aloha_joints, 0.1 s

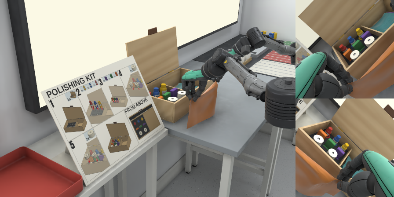R joints 65 22 -61 107 26 -86 53, 540 24 946, 14 3 -99, 96 22 15, 0, tips 15 38 125, 23 52 126, 8 52 127, -10 43 56, -22 42 51. L joints 80 71 -76 118 53 -53 45, 541 222 937, 15 -3 -99, -96 22 -16, 0, tips 15 -35 125, 23 -49 125, 7 -49 126, -10 -43 56, -22 -42 51. Torso joints 234. Base. Camera 36 1218 1439, 53 -74 -42, -81 -58 0
[1.388, 1.231, -1.332, 2.067, 0.918, -0.931, 0.782, 0.00, 0.015, -0.035, 0.125, 0.023, -0.049, 0.125, 0.007, -0.049, 0.126, -0.010, -0.043, 0.056, -0.022, -0.042, 0.051, 1.143, 0.381, -1.061, 1.864, 0.457, -1.493, 0.926, 0.00, 0.015, 0.038, 0.125, 0.023, 0.052, 0.126, 0.008, 0.052, 0.127, -0.010, 0.043, 0.056, -0.022, 0.042, 0.051, 0.234, 0.000, 0.000, 0.000]

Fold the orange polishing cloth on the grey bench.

[1.364, 1.255, -1.337, 2.100, 0.864, -0.902, 0.821, 0.00, 0.016, -0.050, 0.120, 0.022, -0.043, 0.122, 0.006, -0.043, 0.122, -0.010, -0.043, 0.056, -0.021, -0.041, 0.051, 1.123, 0.396, -1.074, 1.895, 0.424, -1.484, 0.945, 0.00, 0.017, 0.059, 0.118, 0.021, 0.043, 0.122, 0.005, 0.040, 0.121, -0.010, 0.042, 0.056, -0.021, 0.042, 0.051, 0.234, 0.000, 0.000, 0.000]
